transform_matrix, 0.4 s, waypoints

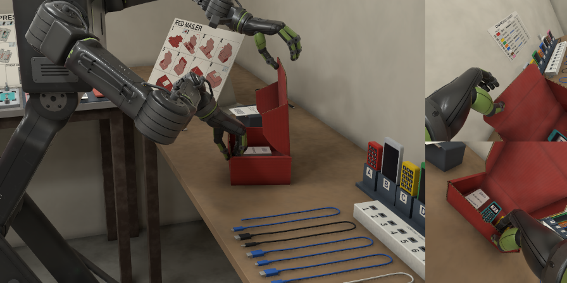R 426 -50 853, 0 1 -100, 98 22 0, 0, tips 16 43 122, 18 56 125, 5 53 124, -12 50 121, -28 53 109. L 570 31 1087, 45 -22 -86, -78 38 -50, 39, tips 15 -21 124, 21 -74 125, 4 -76 125, -12 -76 122, -28 -78 109. Base. Camera 356 -1595 1471, 2 94 -35, 100 -2 -1
right matrix: -0.218 0.976 0.004 0.426 0.976 0.218 0.006 -0.050 0.005 0.005 -1.000 0.853; gripper: 0.000; thumb: 0.016 0.043 0.122; index: 0.018 0.056 0.125; middle: 0.005 0.053 0.124; ring: -0.012 0.050 0.121; little: -0.028 0.053 0.109
left matrix: -0.434 -0.778 0.454 0.570 -0.901 0.376 -0.216 0.031 -0.002 -0.503 -0.864 1.087; gripper: 0.039; thumb: 0.015 -0.021 0.124; index: 0.021 -0.074 0.125; middle: 0.004 -0.076 0.125; ring: -0.012 -0.076 0.122; little: -0.028 -0.078 0.109
base: 0.000 0.000 0.000

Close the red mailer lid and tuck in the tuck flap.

right matrix: -0.215 0.977 -0.010 0.422 0.977 0.215 0.001 -0.051 0.003 -0.010 -1.000 0.845; thumb: 0.021 0.077 0.100; index: 0.019 0.034 0.114; middle: 0.005 0.043 0.119; ring: -0.011 0.046 0.120
left matrix: -0.470 -0.781 0.412 0.574 -0.883 0.416 -0.219 0.030 -0.001 -0.467 -0.884 1.029; gripper: 0.004; thumb: 0.017 -0.044 0.118; index: 0.021 -0.061 0.122; middle: 0.004 -0.068 0.123; ring: -0.012 -0.071 0.122; little: -0.028 -0.072 0.109
